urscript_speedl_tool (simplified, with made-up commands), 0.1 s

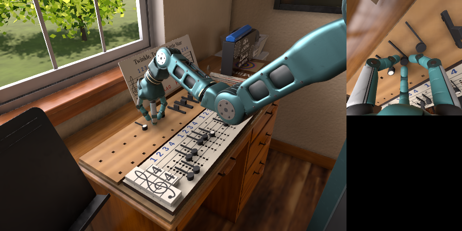R -87 483 752, 0 100 0, 94 0 -35, 25, tips 0 -20 152, 18 10 152, -18 10 153. Base. Camera 528, -2 53 85, 100 3 0

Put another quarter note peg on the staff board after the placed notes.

speedl(in_tool([0.000, 0.000, 0.000, 0.00, 0.00, 0.00]), a=5)
rq_move(216)
set_thumb([0.000, 0.027, 0.011])
set_index([0.002, 0.004, 0.022])
set_middle([-0.001, -0.007, 0.022])
set_base([0.000, 0.000, 0.00])
